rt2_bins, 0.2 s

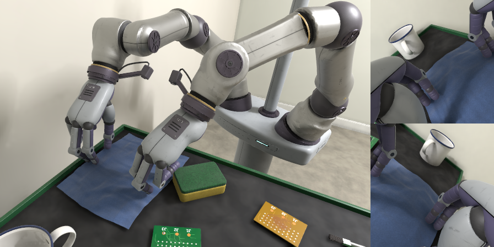R 728 -33 986, 1 4 -100, 91 41 2, 37, tips 16 25 137, 25 79 138, 5 78 138, -11 30 89. L 687 112 988, 3 -12 -99, -100 -9 -2, 37, tips 17 -25 137, 25 -79 138, 6 -78 138, -11 -31 88. Camera 912 392 1354, -61 -57 -55, -71 70 7

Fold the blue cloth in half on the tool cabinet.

0 130 128 120 128 129 128 166 128 128 128 128 128 128 128 128 128 128 128 128 130 129 120 128 127 129 166 128 128 128 128 128 128 128 128 128 128 128 128
